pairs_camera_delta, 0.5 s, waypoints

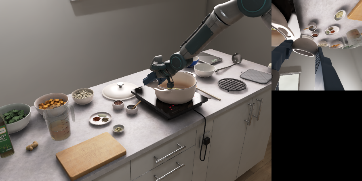R 52 -43 1280, -56 34 76, -80 3 -60, 67. Camera 808, -3 -88 -47

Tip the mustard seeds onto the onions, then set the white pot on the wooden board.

position x=-99 y=+76 z=-82 rotation rx=+9.4 ry=-15.7 rz=-17.5 grip=-10
